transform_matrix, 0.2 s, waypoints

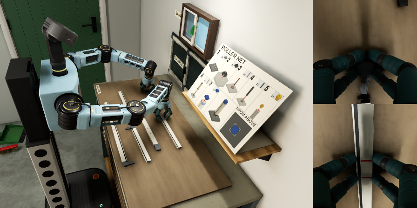R 574 -28 31, 0 0 -100, 100 0 0, 21, tips 18 -19 130, 19 18 130, -19 18 130, -19 -19 130. L 578 291 37, 3 34 -94, 100 -9 0, 3, tips 19 11 128, 19 -8 127, -19 -19 130, -19 18 130. Base. Camera 122 -1026 937, 30 74 -60, 94 -34 6
right matrix: 0.000 1.000 -0.003 0.574 1.000 0.000 0.002 -0.028 0.002 -0.003 -1.000 0.031; gripper: 0.021; thumb: 0.018 -0.019 0.130; index: 0.019 0.018 0.130; middle: -0.019 0.018 0.130; ring: -0.019 -0.019 0.130
left matrix: 0.086 0.996 0.031 0.578 0.937 -0.092 0.336 0.291 0.338 0.001 -0.941 0.037; gripper: 0.003; thumb: 0.019 0.011 0.128; index: 0.019 -0.008 0.127; middle: -0.019 -0.019 0.130; ring: -0.019 0.018 0.130
base: 0.000 0.000 0.000

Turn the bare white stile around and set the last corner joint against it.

right matrix: 0.001 1.000 -0.001 0.574 1.000 -0.001 0.002 -0.028 0.002 -0.001 -1.000 0.026; gripper: 0.006; thumb: 0.018 -0.014 0.128; index: 0.019 0.009 0.127; middle: -0.019 0.009 0.127; ring: -0.019 -0.009 0.127
left matrix: 0.084 0.996 0.033 0.578 0.938 -0.090 0.336 0.290 0.338 0.002 -0.941 0.033; thumb: 0.019 0.012 0.128; middle: -0.019 -0.008 0.127; ring: -0.019 0.008 0.127
